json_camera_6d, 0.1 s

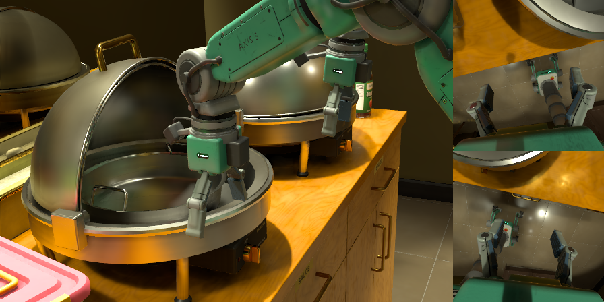R 205 -50 1172, -5 92 39, 46 -32 83, 81. L -11 97 927, 4 94 34, 46 -32 83, 116. Camera 619, -4 -94 -34
{"right": {"position": [0.205, -0.050, 1.172], "rotation": [-0.888, -0.217, 0.405, 0.456, -0.322, 0.829], "gripper": 0.081}, "left": {"position": [-0.011, 0.097, 0.927], "rotation": [-0.885, -0.122, 0.449, 0.463, -0.319, 0.827], "gripper": 0.116}}

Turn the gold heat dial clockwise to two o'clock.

{"right": {"position": [0.184, -0.008, 1.154], "rotation": [-0.882, -0.311, 0.354, 0.449, -0.325, 0.833], "gripper": 0.045}, "left": {"position": [-0.011, 0.097, 0.927], "rotation": [-0.885, -0.122, 0.449, 0.463, -0.321, 0.826], "gripper": 0.116}}
